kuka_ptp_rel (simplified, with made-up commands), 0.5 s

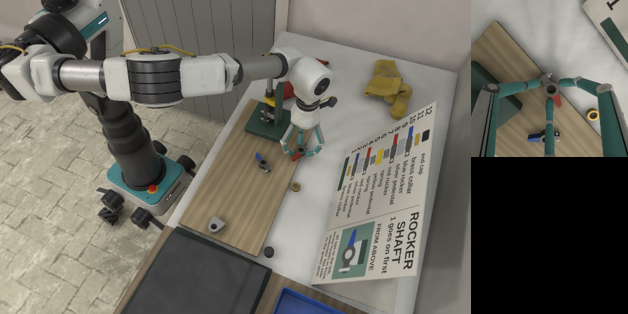R joints 110 -8 -121 70 117 -66 131, 634 153 26, 0 0 -100, 45 -89 0, 39, tips 0 -26 200, 22 13 199, -22 13 200. Torso joints 282. Camera 843 -463 937, -33 45 -83, 85 53 -5

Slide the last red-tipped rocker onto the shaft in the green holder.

GRIP(24.5)
SET_thumb({thumb_x 0.0, thumb_y 9.7, thumb_z 0.0})
SET_index({index_x -5.6, index_y -3.7, index_z 0.1})
SET_middle({middle_x 7.9, middle_y -4.4, middle_z 0.0})
